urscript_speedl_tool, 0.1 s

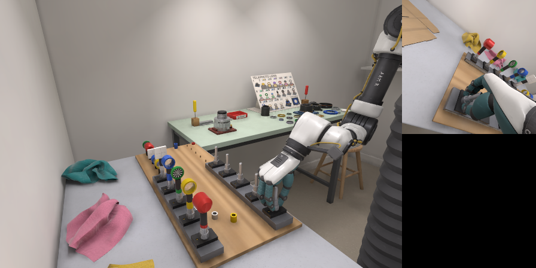R 187 396 530, 0 100 -1, -95 0 -32, 14, tips 15 32 125, 24 61 126, 6 60 125, -10 42 56, -22 42 51. Base. Camera 459, -1 34 94, 100 4 0

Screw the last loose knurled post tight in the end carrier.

speedl(in_tool([0.000, 0.000, 0.000, -0.03, -0.02, 1.97]), a=5)
rq_move(255)
set_thumb([0.000, 0.000, 0.000])
set_index([0.000, 0.000, 0.000])
set_middle([0.000, 0.000, 0.000])
set_ring([0.000, 0.000, 0.000])
set_little([0.000, 0.000, 0.000])
set_base([0.000, 0.000, 0.00])
